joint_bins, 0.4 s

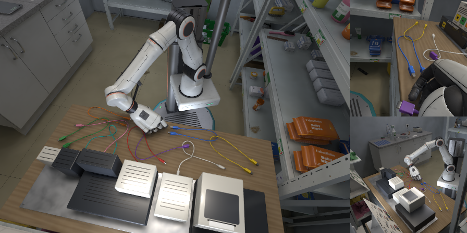R joints 61 19 105 -2 103 -136, 324 -279 -2, -29 28 -92, 77 64 -4, 16, tips 24 40 155, 25 93 156, 9 62 105, -14 57 94, -30 55 84. Torso joints 343. Base. Camera 843 -350 810, -54 18 -82, 23 97 5

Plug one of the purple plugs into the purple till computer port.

128 128 128 128 128 128 15 129 132 128 129 123 128 128 128 128 128 128 128 128 128 128 128 128 128 128
